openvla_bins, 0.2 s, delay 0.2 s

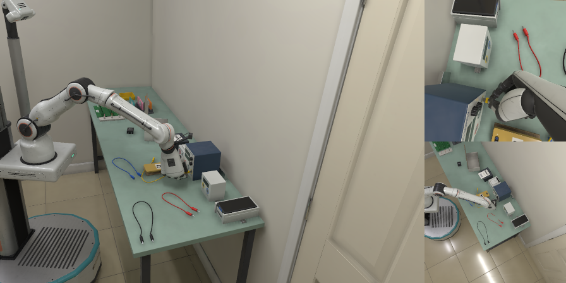R -150 141 1724, 13 19 97, 10 97 -21, 0, tips 37 76 168, 32 97 182, 9 62 105, -14 57 94, -30 55 84. Base. Camera 962, 9 -89 -44

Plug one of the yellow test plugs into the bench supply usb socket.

131 127 129 128 128 128 0 128 128 128 128 128 128 128 128 128 128 128 128 128 128 128 128 128 128
